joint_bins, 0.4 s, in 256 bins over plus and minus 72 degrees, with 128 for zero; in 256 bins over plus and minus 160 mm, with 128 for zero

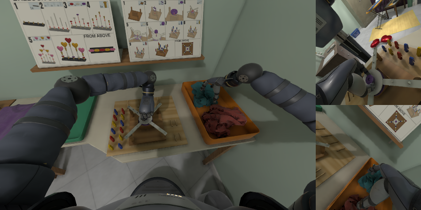R joints 66 64 -61 107 69 -65 23, 564 -286 221, 0 1 -100, 95 32 0, 92, tips 15 -7 124, 24 101 125, 6 100 125, -10 40 66, -21 40 60. L joints 87 13 -104 69 120 -101 -133, 478 74 127, -1 1 -100, 99 -14 -1, 12, tips 16 -28 124, 16 -66 125, 7 -45 63, -10 -43 56, -22 -42 51. Torso joints 702. Base. Head 0 49. Camera 128 0 630, 66 0 -75, 0 -100 0

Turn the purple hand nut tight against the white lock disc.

128 128 128 128 128 128 128 246 128 128 128 128 128 128 128 128 128 128 128 128 128 128 128 128 128 128 128 128 128 128 50 129 139 130 127 115 130 128 128 128 128 128 128 128 128 128 128 128 128 128 128 128
